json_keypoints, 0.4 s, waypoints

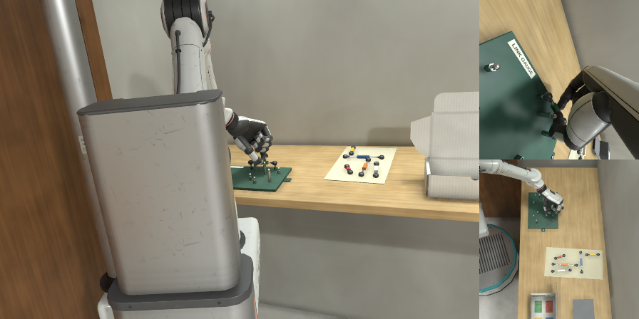R 617 -126 37, -22 -52 -83, 95 -30 -7, 0, tips 25 52 154, 26 80 156, 9 64 89, -14 61 79, -31 59 72. Camera -706 -171 496, 94 10 -31, 7 -99 -11
{"arm": {"points": [643.6, -63.8, 136.1, 607.7, -122.9, 37.4, 626.8, -128.8, 36.1], "thumb": [24.9, 51.6, 154.3], "index": [25.9, 79.6, 156.3], "middle": [9.2, 63.7, 88.7], "ring": [-14.5, 61.4, 79.0], "little": [-31.2, 59.3, 72.0]}}

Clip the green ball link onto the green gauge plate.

{"arm": {"points": [643.9, -63.9, 128.2, 607.9, -122.8, 29.5, 627.5, -128.9, 28.2], "thumb": [25.5, 57.0, 152.1], "index": [26.9, 73.8, 153.3], "middle": [9.2, 63.7, 88.6], "ring": [-14.9, 61.6, 78.7], "little": [-30.4, 58.9, 72.5]}}
